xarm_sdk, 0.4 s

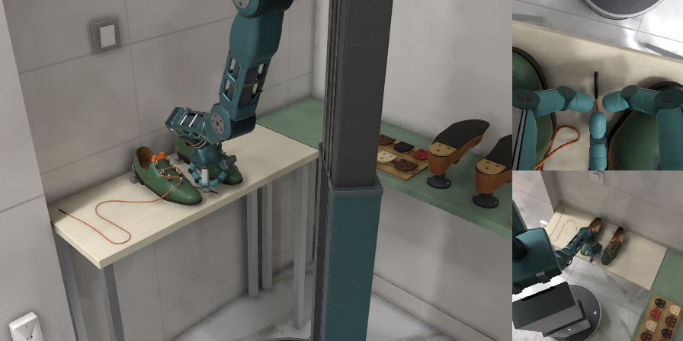R 225 -319 12, -1 1 -100, 91 41 0, 13, tips 0 -15 137, 13 7 137, -13 7 137. Base. Camera 149 1215 934, -4 -87 -49, -100 5 -1
arm.set_servo_cartesian([225.1, -318.7, 12.0, -179.8, -0.5, 114.2])
arm.set_gripper_position(74)
arm.move_thumb(0.0, -14.6, 136.7)
arm.move_index(12.8, 7.4, 136.8)
arm.move_middle(-12.8, 7.4, 136.8)
base.move(0.0, 0.0, 0.0)

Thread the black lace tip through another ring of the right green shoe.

arm.set_servo_cartesian([224.3, -320.0, -3.2, -180.0, -0.2, 114.1])
arm.move_thumb(0.0, -14.5, 136.8)
arm.move_index(12.7, 7.6, 137.1)
arm.move_middle(-12.7, 7.5, 137.1)
base.move(-0.1, 0.0, 0.0)
